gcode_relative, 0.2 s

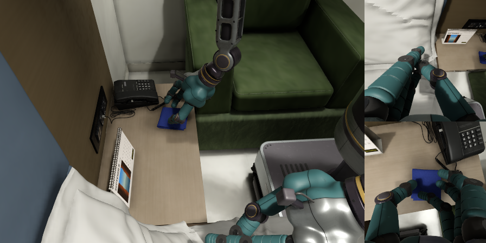R 706 -306 58, 54 -10 -84, -16 -99 1, 60, tips 0 -41 232, 37 50 235, 0 47 235, -37 -13 222. L 599 289 332, 71 -8 -70, -6 -100 6, 0, tips 0 -27 228, 37 -14 249, 0 -51 253, -37 -14 249. Camera 708 462 893, -3 -65 -76, -100 5 -1

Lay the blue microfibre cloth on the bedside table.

T1 G91 G1 X0.4 Y-0.3 Z-3.3 A0.0 B0.0 C0.0 S60.2
T1 M100 (ring) 0.0 -1.6 -2.8
T2 M100 (thumb) 0.0 0.1 0.1
T2 M100 (middle) 0.0 2.0 -1.0
